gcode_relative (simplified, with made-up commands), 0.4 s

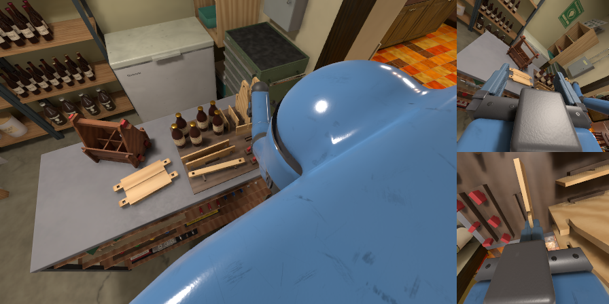R 447 -633 100, 0 0 -100, 89 -46 0, 5. L 313 343 444, 86 -50 -13, -36 -76 53, 94. Base. Camera 78 -50 878, 37 -39 -84, -72 -69 0

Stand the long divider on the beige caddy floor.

T1 G91 G1 X22.2 Y47.0 Z7.6 A0.1 B0.0 C1.0 S0.0
